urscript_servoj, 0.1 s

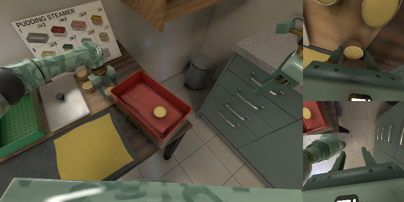R joints 81 75 -64 124 128 -111 40, 404 -316 1040, 11 13 -99, 70 -71 -1, 50. L joints 74 30 -86 60 118 -93 100, 540 220 805, -18 -17 -97, 70 -72 -1, 63. Torso joints 328. Base. Head 2 57. Camera 140 2 1351, 55 2 -84, 4 -100 0
servoj([1.4140, 1.3059, -1.1151, 2.1726, 2.2371, -1.9378, 0.7029]) # right
rq_move(140) # right
servoj([1.2970, 0.5202, -1.5094, 1.0403, 2.0632, -1.6196, 1.7400]) # left
rq_move(108) # left
set_torso([0.328])
set_base([0.000, 0.000, 0.0000])
set_head([0.0360, 0.9929])

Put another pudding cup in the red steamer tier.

servoj([1.2937, 0.5165, -1.5088, 1.0338, 2.0586, -1.6157, 1.7350]) # left
set_base([0.000, 0.000, -0.0004])
